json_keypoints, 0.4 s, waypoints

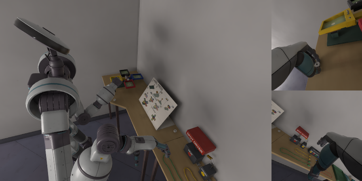R 395 -574 385, 27 -26 -93, 95 -11 30, 119, tips 21 -14 152, 30 130 154, 6 130 155. L 410 370 20, -1 0 -100, 49 -87 0, 17, tips 21 -38 153, 34 -76 154, 9 -75 154. Base. Camera 200 -827 1019, 30 72 -62, 93 -36 3
{"right": {"points": [363.5, -543.1, 496.8, 329.6, -566.9, 364.4, 461.3, -581.5, 406.3], "thumb": [21.3, -13.6, 151.9], "index": [29.9, 129.6, 153.6], "middle": [5.7, 130.3, 154.5]}, "left": {"points": [411.2, 370.1, 140.1, 419.2, 353.4, 20.1, 401.2, 385.7, 20.1], "thumb": [21.1, -38.4, 152.8], "index": [33.8, -76.4, 154.3], "middle": [8.8, -75.3, 153.8]}, "base": [0.0, 0.0, 0.000]}

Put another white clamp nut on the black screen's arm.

{"right": {"points": [363.8, -542.7, 497.9, 330.0, -566.5, 365.6, 461.7, -581.2, 407.6], "thumb": [21.2, -13.5, 151.9], "index": [30.0, 129.5, 153.6], "middle": [5.7, 130.2, 154.5]}, "left": {"points": [411.0, 369.8, 153.4, 415.0, 361.5, 33.3, 405.2, 379.1, 33.5], "thumb": [23.2, -54.8, 148.0], "index": [32.2, -67.7, 151.2], "middle": [8.6, -67.9, 150.3]}, "base": [0.2, 0.0, 0.000]}
